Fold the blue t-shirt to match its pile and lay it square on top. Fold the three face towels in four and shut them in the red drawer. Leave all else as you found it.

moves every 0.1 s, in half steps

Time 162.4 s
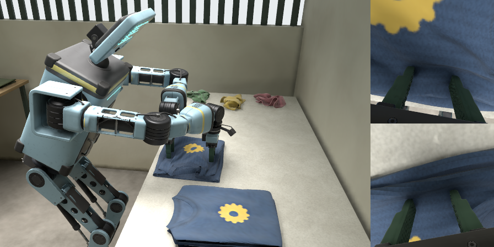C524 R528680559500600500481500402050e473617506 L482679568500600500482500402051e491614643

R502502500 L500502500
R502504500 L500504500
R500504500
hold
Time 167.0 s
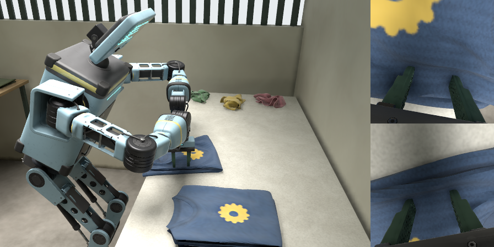C524 R493681544501600500400500496050e462624473 L491679590500600500400500496051e486609665

R482502501500516500500 L508500501500514500500
R484502502500514500500 L506502501500514500500
R486502502500512500500 L506502501500514500500
R486502502500512502500 L506502501502512500500e502492498
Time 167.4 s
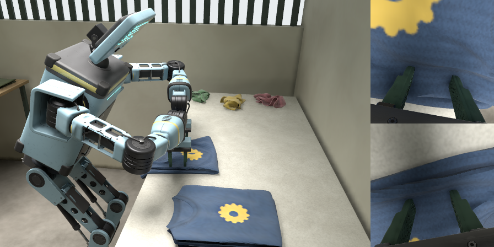C524 R490681544501600500400501506050e461625472 L493679590500600500400500506051e486609665

R486502502500512502500 L506500501502510500500
R486502502500510500500 L506502499500510500500
R488502502500510500500 L506502499500510500500
L504500499500506500500
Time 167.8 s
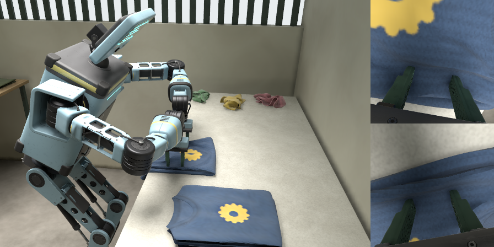C524 R487681544500600500401500514050e460625472 L494679590500600500401500514051e486608664

R498502500 L502500500
hold
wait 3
R500498500 L500500500
R500488500 L500488500
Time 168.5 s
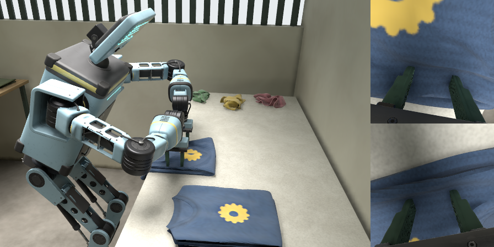C524 R487680544500600500401500514050e460625472 L494679590500600500401500514051e486608664

R500474500 L500472500
R500456500 L500456500
R500444500 L500448500
R498440500 L498446500
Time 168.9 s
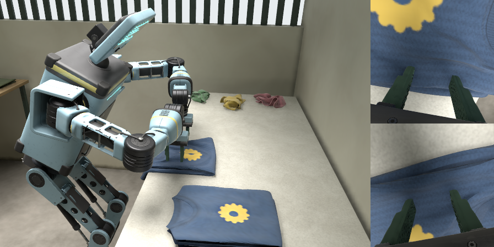C524 R487672544500600500401500514050e461621471 L494671590500600500401500514051e486604665

R496442501 L496448501e498468500
R494454501 L496458503
R494466501 L496470501
R496482501 L496484501
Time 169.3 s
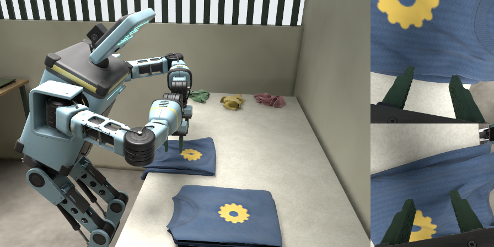C524 R486662544500600500401500514050e462616471 L493662591500600500401500514051e486598666

hold
hold
R502500500
B499500500
